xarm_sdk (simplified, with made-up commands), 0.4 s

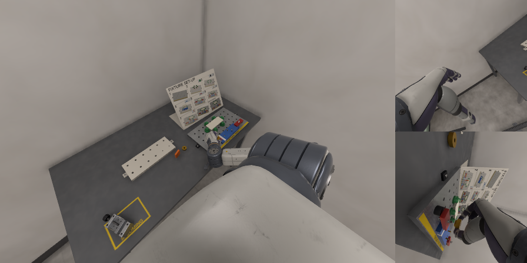R 362 -477 82, 1 -86 -50, 100 0 2, 12, tips 15 28 124, 15 66 125, 7 45 63, -10 43 56, -22 42 50. L 332 511 484, 0 0 -100, -100 0 0, 96, tips 15 12 123, 21 -106 124, 4 -106 125, -13 -107 122, -28 -104 102. Base. Head -45 50. Camera 105 -54 720, 45 -45 -77, -71 -71 0
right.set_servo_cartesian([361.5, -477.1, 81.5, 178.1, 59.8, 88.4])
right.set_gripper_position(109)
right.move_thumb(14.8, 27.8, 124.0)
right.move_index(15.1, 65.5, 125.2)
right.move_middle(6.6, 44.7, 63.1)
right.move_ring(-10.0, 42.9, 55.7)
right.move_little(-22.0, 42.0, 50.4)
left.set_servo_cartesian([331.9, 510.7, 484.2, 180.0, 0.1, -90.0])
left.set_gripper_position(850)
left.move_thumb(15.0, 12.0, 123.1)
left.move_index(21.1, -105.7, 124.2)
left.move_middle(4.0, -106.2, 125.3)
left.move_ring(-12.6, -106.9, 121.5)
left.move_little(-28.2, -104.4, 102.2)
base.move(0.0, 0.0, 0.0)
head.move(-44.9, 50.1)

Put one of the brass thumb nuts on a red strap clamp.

right.set_servo_cartesian([359.8, -476.9, 79.9, 179.3, 57.6, 89.4])
right.set_gripper_position(0)
right.move_thumb(16.1, 38.3, 121.3)
right.move_index(16.7, 54.1, 122.3)
right.move_middle(6.6, 44.8, 63.2)
right.move_ring(-10.3, 42.3, 56.0)
right.move_little(-21.5, 41.6, 50.7)
left.set_servo_cartesian([331.8, 510.8, 484.2, 180.0, 0.1, -90.0])
head.move(-44.8, 50.1)
